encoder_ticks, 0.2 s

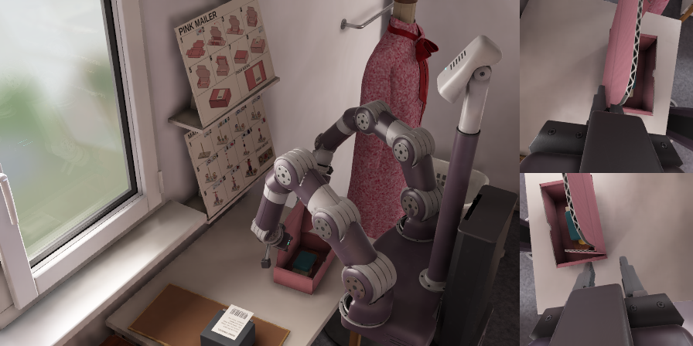R joints 22 24 45 72 35 53 -143, 466 -241 909, 5 47 -88, 99 8 10, 45. L joints -13 45 1 118 -88 -35 20, 438 -31 896, 11 -61 -79, -99 -10 -7, 7. Torso joints 702. Base. Camera -304 1244 2151, 45 -70 -55, -84 -54 0
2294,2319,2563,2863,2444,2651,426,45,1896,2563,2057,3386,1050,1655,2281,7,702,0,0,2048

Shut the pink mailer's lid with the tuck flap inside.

2247,2251,2535,2893,2345,2593,550,45,1895,2565,2059,3385,1051,1657,2280,0,702,0,0,2048
